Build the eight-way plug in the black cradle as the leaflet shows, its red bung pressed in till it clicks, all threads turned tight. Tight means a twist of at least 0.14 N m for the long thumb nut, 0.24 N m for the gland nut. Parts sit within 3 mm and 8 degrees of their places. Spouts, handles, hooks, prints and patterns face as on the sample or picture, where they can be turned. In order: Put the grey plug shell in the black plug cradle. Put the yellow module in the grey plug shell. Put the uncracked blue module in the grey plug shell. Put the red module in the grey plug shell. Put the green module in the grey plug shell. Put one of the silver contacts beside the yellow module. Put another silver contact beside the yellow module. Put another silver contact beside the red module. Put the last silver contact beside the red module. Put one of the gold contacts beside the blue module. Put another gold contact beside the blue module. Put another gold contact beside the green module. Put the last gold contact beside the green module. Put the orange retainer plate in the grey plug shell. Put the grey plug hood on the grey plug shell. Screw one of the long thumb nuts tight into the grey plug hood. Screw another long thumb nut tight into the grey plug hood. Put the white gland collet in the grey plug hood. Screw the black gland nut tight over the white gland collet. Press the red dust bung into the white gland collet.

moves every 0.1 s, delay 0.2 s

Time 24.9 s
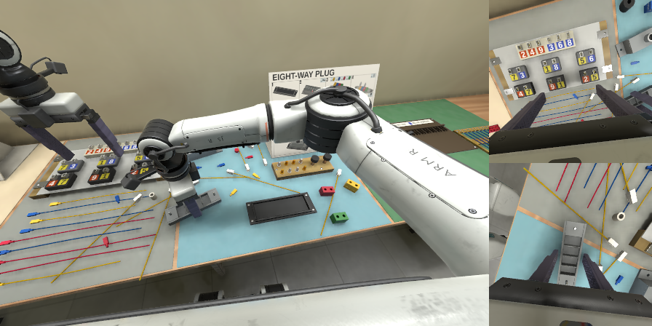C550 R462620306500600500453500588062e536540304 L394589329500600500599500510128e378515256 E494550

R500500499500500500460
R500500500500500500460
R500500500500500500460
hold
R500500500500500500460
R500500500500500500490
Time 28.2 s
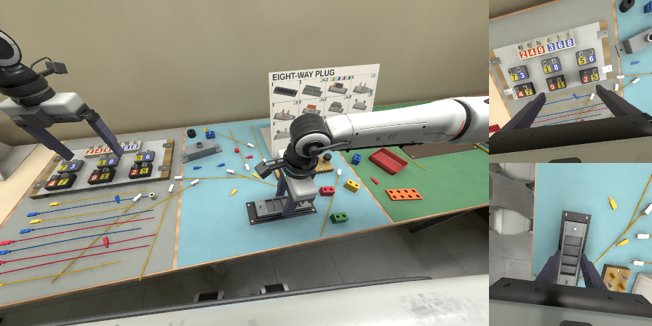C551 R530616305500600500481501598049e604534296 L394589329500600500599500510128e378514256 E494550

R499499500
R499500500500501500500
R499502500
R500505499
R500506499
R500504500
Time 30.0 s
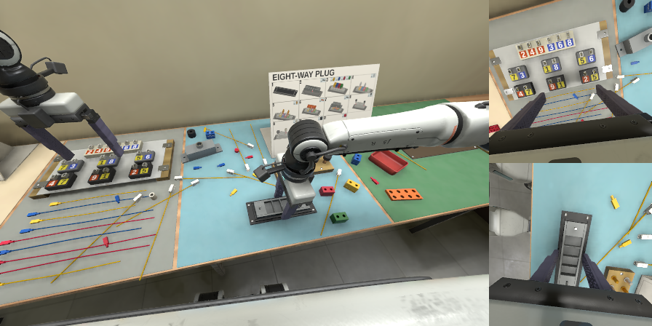C551 R530619304500600500482500598061e603536297 L394589329500600500599500510128e378515256 E494550

R512475503500494500500
R524473507500489500500
R536478511500487500500
R546488513500486500500
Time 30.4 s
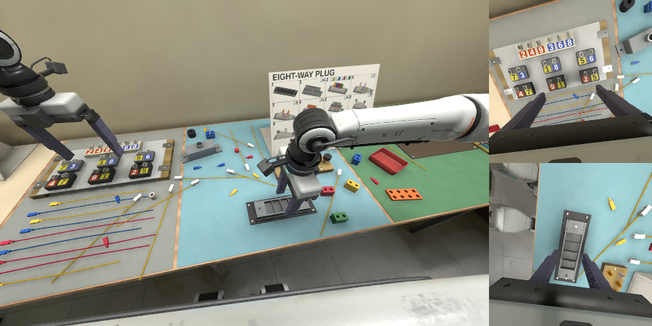C551 R532612305500600500477500597061e606533295 L394589329500600500599500510128e378515256 E494550

R552495515500486500500e533500466
R554498516500487499500e531501465
R554498516500487499500e525502467
R554499516500486499500e522504468
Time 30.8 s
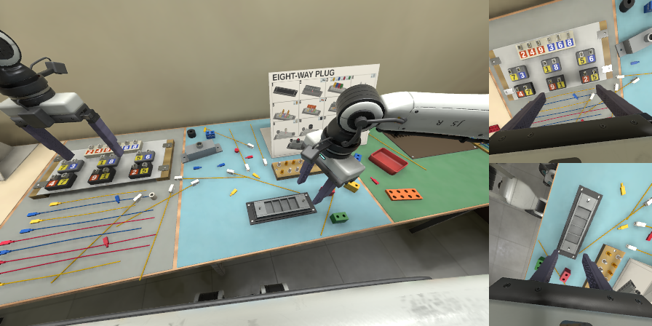C551 R551606311499600500458500591061e620531282 L394589329500600500599500510128e378515256 E494550

R553499516500486499500e517505472
R553501515500486499500e514502474
R547506514500487499500
R538514511500487499500
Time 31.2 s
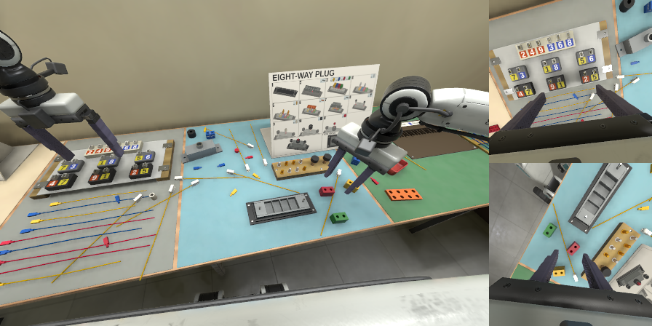C550 R575605318499600500441500581061e630533267 L394589329500600500599500510128e378515256 E494550

R525519508500489499500
R512518504501493499500
R504512501501497500500
R501506500500499500500
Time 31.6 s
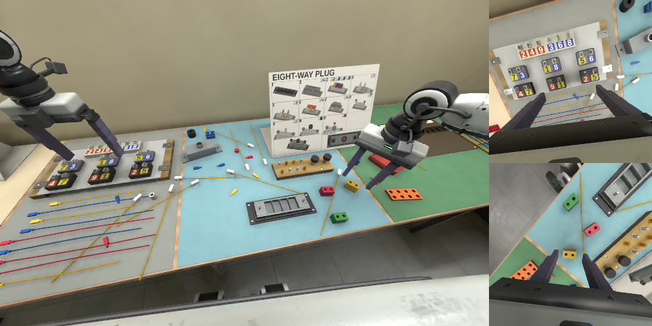C551 R591611323500600499427500568061e633534261 L394589329500600500599500510128e378515256 E494550

hold
hold
hold
R500502500
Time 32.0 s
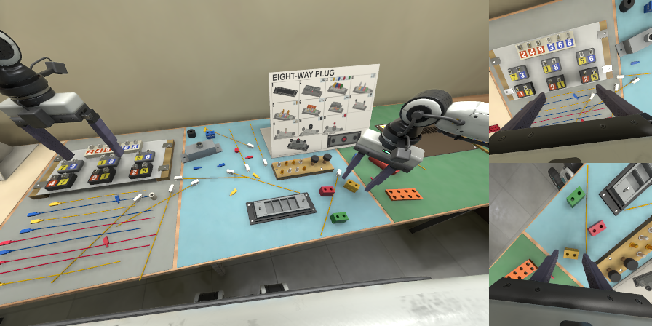C551 R593614323500600500425500566061e634535261 L394589329500600500599500510128e378515256 E494550

R500505500
R500509500500499500500
R500512501
R500511501
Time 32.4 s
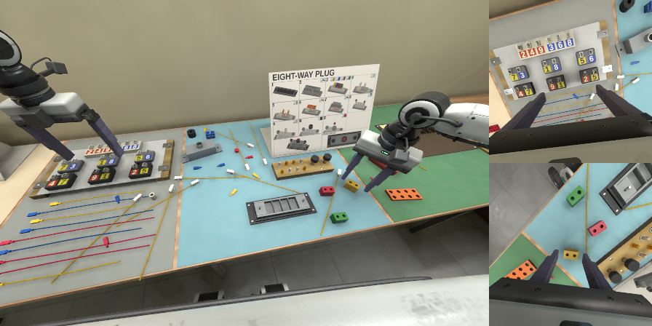C551 R593615323500600500425500566061e633535261 L394589329500600500599500510128e378515256 E494550

R500506500
hold
hold
hold
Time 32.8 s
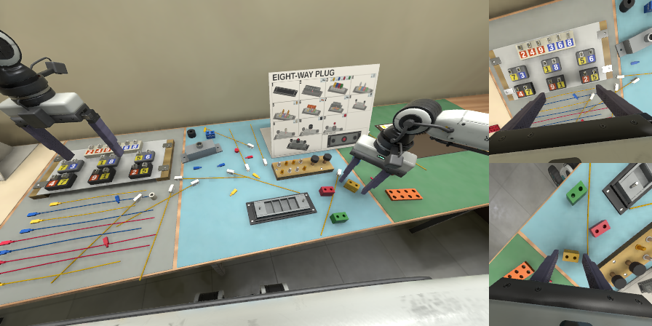C551 R593619323500600500424500565061e633536262 L394589329500600500599500510128e378515256 E494550

R500500500500500500460
R500500500500500500460
R500500500500500500460
hold
R500500500500500500460
R500500500500500500463
hold
